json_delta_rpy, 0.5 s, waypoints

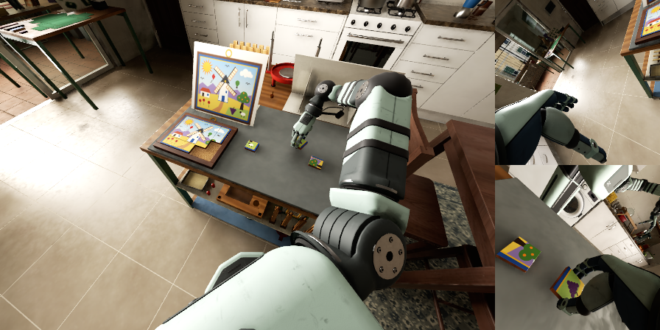R 413 -457 69, 0 1 -100, -26 96 1, 45, tips 13 9 105, 20 67 106, 6 67 106, -8 34 50. L 453 378 261, 0 1 -100, -99 -15 0, 81, tips 13 10 103, 18 -89 104, 3 -89 105, -11 -90 102. Base. Head -30 55. Camera 116 -37 574, 49 -29 -82, -50 -87 0

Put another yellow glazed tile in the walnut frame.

{"right": {"position": {"x": 64.8, "y": 131.7, "z": 1.2}, "rotation": {"roll": -0.7, "pitch": 2.4, "yaw": -24.3}, "grip": 0.38, "thumb": {"thumb_x": 0.9, "thumb_y": 14.1, "thumb_z": -1.3}, "index": {"index_x": -0.1, "index_y": -7.1, "index_z": -0.3}, "middle": {"middle_x": -0.2, "middle_y": -7.1, "middle_z": -1.3}, "ring": {"ring_x": 0.0, "ring_y": 1.0, "ring_z": -2.7}}, "left": {"position": {"x": 0.0, "y": 0.5, "z": -0.2}, "rotation": {"roll": -0.1, "pitch": 0.0, "yaw": 0.0}}, "base": {"forward": 0.1, "left": 0.1, "turn_left": 0.0}}
